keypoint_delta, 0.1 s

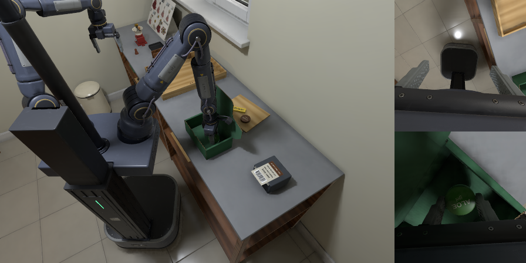R 34 870 680, 10 99 -3, -29 0 -96, 54. L -475 562 1026, 0 100 0, 100 0 -3, 110. Base. Camera 936, -4 77 64, 100 6 0

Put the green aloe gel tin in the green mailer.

R500521502496500490502500509 L500500500500500500500500500 B500500500
